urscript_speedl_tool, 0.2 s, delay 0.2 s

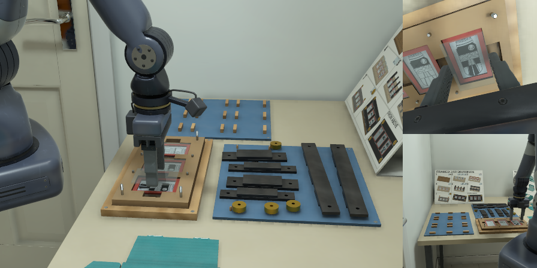R -90 434 831, -1 100 0, -11 0 -99, 55. Base. Camera 480, -1 40 92, 100 2 0

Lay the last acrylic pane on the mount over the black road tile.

speedl(in_tool([0.001, 0.004, 0.032, 0.00, 0.00, 0.00]), a=5)
rq_move(136)
set_base([0.000, 0.000, 0.00])
